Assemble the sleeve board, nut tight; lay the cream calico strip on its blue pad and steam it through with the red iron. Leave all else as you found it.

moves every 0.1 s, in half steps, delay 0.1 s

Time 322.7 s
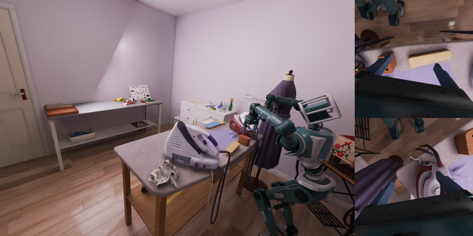C519 R724610597501600500409500459110e798567592 L653618526500600501409500459110e664575452

hold
R500496500 L500496500
R500488500e500488500 L500488500e500488500
R500478500e500476500 L500478500e500476500
R500468500e502464501 L500468500e500466500
R500458500e500460500 L500458500e500460500
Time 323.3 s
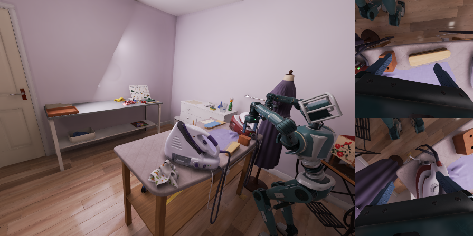C519 R724606597501600500409501459110e798564592 L653614526500600501409500459110e664573452

R500448500e498456499 L500448500e502456501
R500450500e498456499 L500448500e502454501
R500454500e498458499 L500454500e502456501
R500458500e498458499 L500458500e500458500
R500458500e500458500 L500458500e500458500
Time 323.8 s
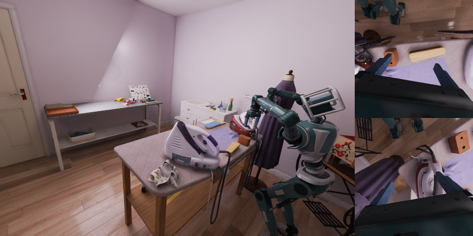C519 R724593597501600500409500460110e798553592 L653601526500600501409500459110e664561452

R500460500e502458501 L500462500e500458500
R500460500e500458500 L500460500e500458500
R500460500e500458500 L500458500e500460500
R500460500e500460500 L500460500e500460500
R500460500e500460500 L500460500e500460500
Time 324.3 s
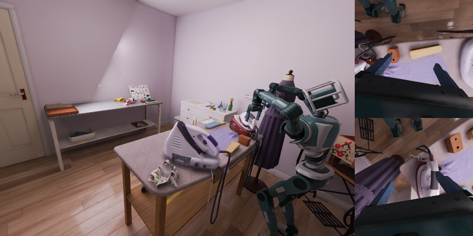C519 R724582597501600500409501460110e798541592 L653590526500600501409500459110e664549452

R500460500e500460500 L500460500e500460500
R500460500e500460500 L500460500e500460500
R500460500e500460500 L500462500e500460500
R500460500e500460500 L500462500e500460500
R500460500e500460500 L500458500e500460500
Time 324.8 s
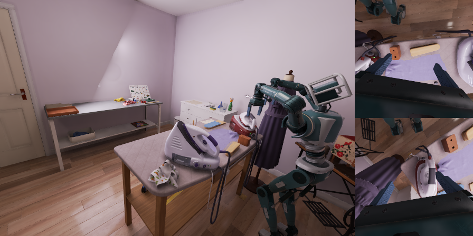C519 R724570597501600500409501460110e798528592 L653578526500600501409500459110e664536452

R500462500e500460500 L500460500e500462500
R500464500e502460501 L500462500e498462499
R500470500e502462504 L500470500e498462499
R500478500e502470504 L500480500e498470499
Re502484501 L500490500
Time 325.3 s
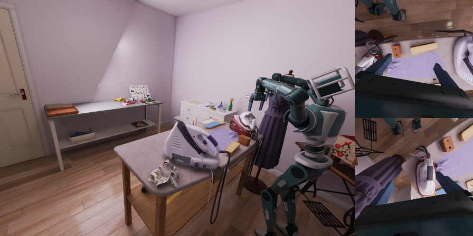C519 R724562597501600500409501459110e798520592 L653569526500600501409500459110e664528452

hold
R500498500
hold
hold
hold
L497502500
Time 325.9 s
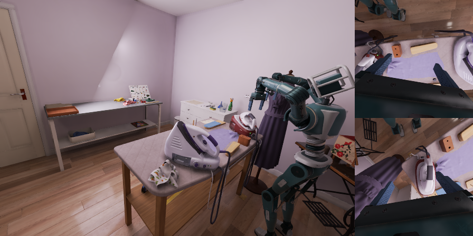C519 R724561597501600500409500459110e798518592 L653569526500600501409500459110e664526452

L493508499500496500500
L487520500500492497500e484520497
L482532500501488496500e471538497
L474546500501486496500e466548498
L473560501499484494500e463556501
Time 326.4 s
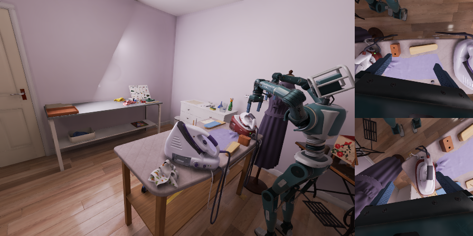C519 R724561597501600500409500459110e798518592 L649574525502600501412503453110e660531452

L476572506499482494500e459566505
L480582515499480494500e456578513
L485592524497480495500e452584523
L494598532497482495500e455588533
L508598540495486496500e458592538
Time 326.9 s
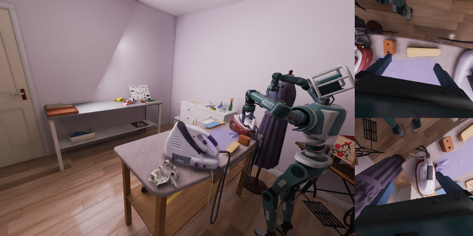C519 R724561597501600500409500459110e798518592 L644596529508600500422506438110e649550454

L519598549496488499500e461592551
L531596557497490500500e467590561
L540588562499494502500e475584568
L547578562499498504500e483574571
L553566565501500506500e489564576
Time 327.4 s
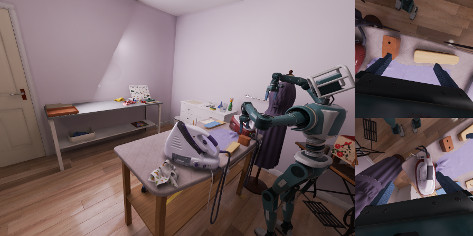C519 R724561597501600500409501459110e798518592 L651623543509600497428504431110e640574469

L556554561502500507500e494554573
L555546556504502508500e498542566
L552536551506502508500
L544526541505502507500
L536518532503502505500e504520542
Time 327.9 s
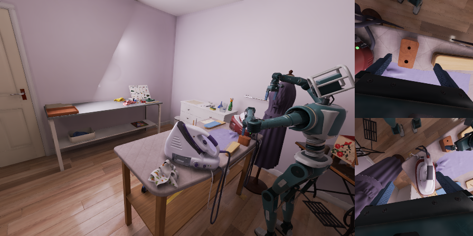C519 R724561597501600500409501459110e798518592 L665636558502600498427501432110e638588488

L525512520503502503500
L512506510503502503500
L505502504
hold
L500500500
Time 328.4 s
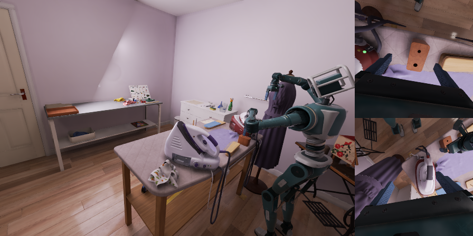C519 R724561597501600500409501459110e798518592 L670639562500600500426500433110e639592495

hold
L498502499500500500470
L498508499
L496516499
L494528498498500499500
L493538496
L494544498
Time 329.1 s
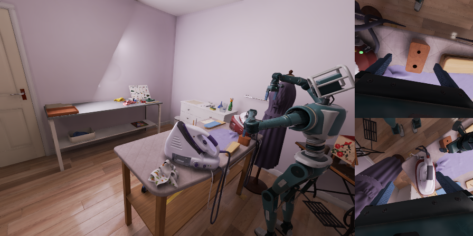C519 R724561597501600500409501459110e798518592 L669642562500600500426500433107e639593494

L496544499
L498538499
L500530500501500498500
L500520500
L500510500
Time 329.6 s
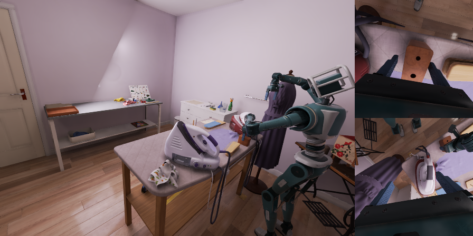C519 R724561597501600500409500459110e798518592 L668653561500600499426500433080e640595492

L500504500
hold
hold
L500500500500500500460
L500500500500500500460
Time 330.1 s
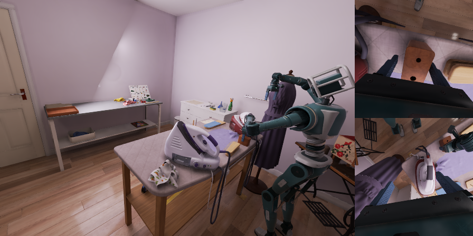C519 R724561597501600500409501459110e798518592 L668654561500600500426500433079e640596492

L500500500500500500460
L500500500500500500460
L500500500500500500460
L500500500500500500490
L500500500500500500490
L500500500500500500490
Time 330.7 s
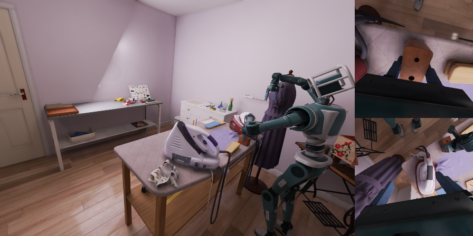C519 R724561597501600500409501459110e798518592 L668654561500600499426500433054e640596492

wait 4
L500484500
L500466500
L500444500500504500500
L499430502500508500500
L497440503500518500500
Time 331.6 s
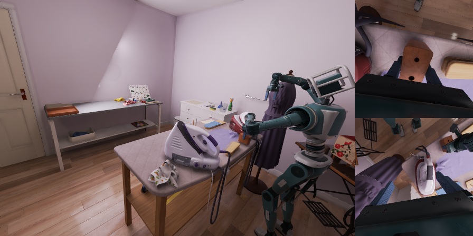C519 R724561597501600500409501459110e798518592 L668646561500600500424500434054e639593493

L495458506499528502500
L494472508499534502500
L495476509500536500500
L496478507500536500500
L495478509502536501500
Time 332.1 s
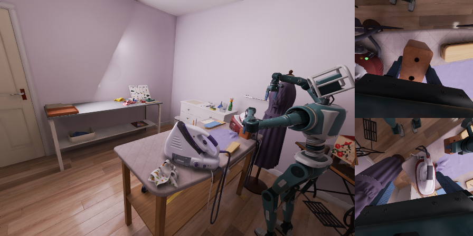C519 R724561597501600500409501459110e798518592 L667636563501600499409500458054e639590495

L495480509502536501500
L495480509500538500500
L494480508499538502500
L494480508499536502500
L495478509500536500500
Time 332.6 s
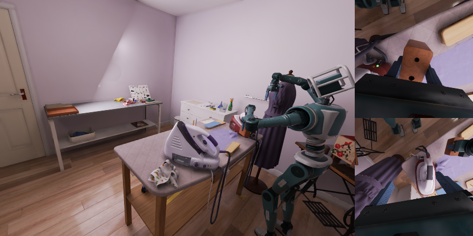C519 R724561597501600500409501459110e798518592 L665631565500600499400500492054e639589498

L496478507500538500500
L496478507500538500500
L495480509500536500500
L495480509499536502500
L495478509500536503500
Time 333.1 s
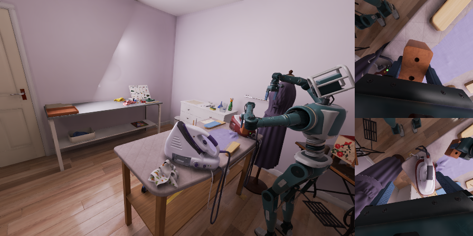C519 R724561597501600500409501459110e798518592 L664626567501600499403501523054e638588500

L495478509502538501500
L495480506500538500500
L495480506500538500500e500486510
L495480509500536500500e496476507
L495478509499536502500e495470506
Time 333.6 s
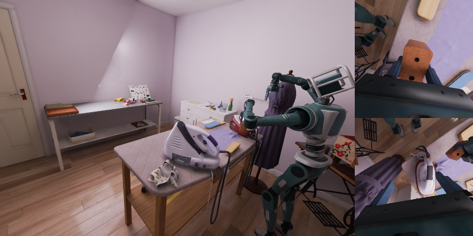C519 R724561597501600500409501459110e798518592 L663621570500600500417500556054e638586503

L495478509499536502500e498482509
L495478509500538500500
L496480507500538500500e499488507
L496480507500536500500e498476506
L495480506500532500500e499482507
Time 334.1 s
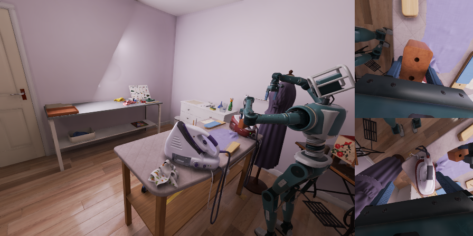C519 R724561597501600500409501459110e798518592 L661615572500600500441500581054e638581505

L496484505500524500500e499490502
L497490503502516501500
L499494502502508501500
hold
hold
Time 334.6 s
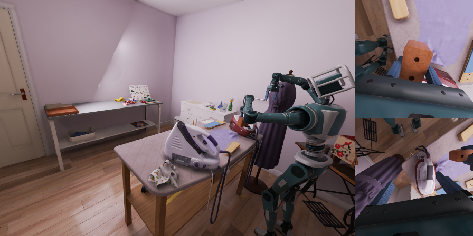C519 R724561597501600500409501459110e798518592 L660612573500600500459500591054e638578506

hold
B500500502
B500502509
B499504520
B499506530
L498500499 B499507540
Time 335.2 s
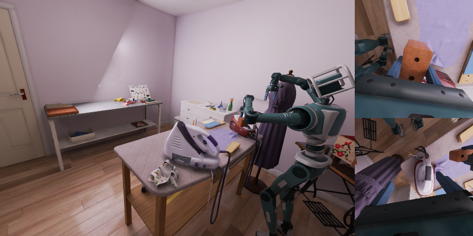C519 R720561594500600500410500456110e792518593 L657612568500600500455500589054e636578498

B498509549
B497510557
B497512565
B497512570
L500498500498502499500 B497513575
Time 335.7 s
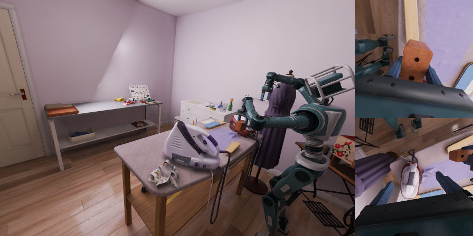C519 R700561580501600500420501440110e773518592 L643612544500600501440499580054e636578473

B497514578
B497515580
B497515580
B496514580
B496513576
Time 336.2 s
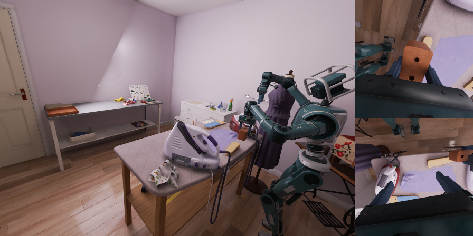C519 R675561551501600500440501420110e741518584 L631612500500600500420500559054e645578430

B497513574
B498512568
R499500502 B498511563
B498510555
B498509546
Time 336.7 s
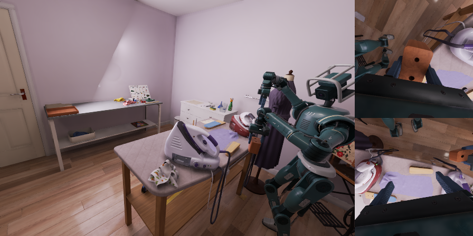C519 R660561520501600501464501407110e716518569 L632612458500600500407500536054e664578395

B498507537
B499505527
B500503517
B500501507
B502501502
